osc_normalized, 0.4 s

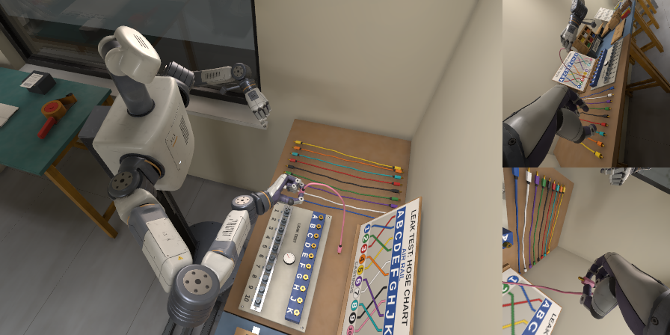R 530 -74 288, 96 7 -28, -7 100 0, 1, tips 15 36 104, 18 58 109, 6 46 62, -10 44 56, -22 42 51. L 338 326 180, 35 -19 -92, -38 87 -32, 17, tips 15 -25 125, 15 -69 126, 7 -44 74, -10 -40 66, -21 -39 59. Base. Camera 504 -633 1203, -14 57 -81, 99 13 -8

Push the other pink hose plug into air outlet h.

[0.160, 0.334, 0.121, 0.108, 0.182, 0.054, 0.99, 0.000, 0.000, 0.000, 0.000, 0.000, 0.000, 0.000, 0.000, 0.000, 0.000, 0.000, 0.000, 0.000, 0.000, 0.000, 0.494, -0.040, -0.100, -0.052, 0.267, 0.153, 0.66, 0.000, 0.000, 0.000, 0.000, 0.000, 0.000, 0.000, 0.000, 0.000, 0.000, 0.000, 0.000, 0.000, 0.000, 0.000, 0.000, 0.000, 0.000]
